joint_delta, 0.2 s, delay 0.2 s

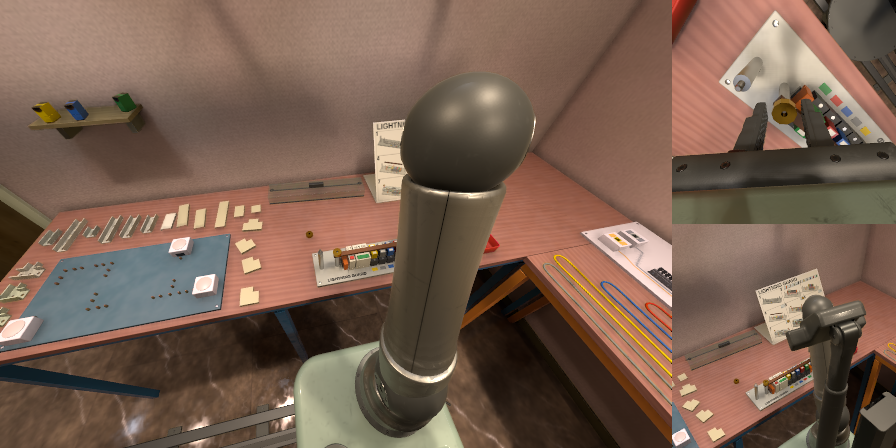R joints -8 15 -44 123 15 46 -95, 375 -209 88, 0 0 -100, -76 65 0, 35. Torso joints 474. Base. Head -12 49. Camera 9 134 633, 65 -13 -75, -20 -98 0

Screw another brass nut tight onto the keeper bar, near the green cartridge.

R579484593498458496076500 B500500500 E500500
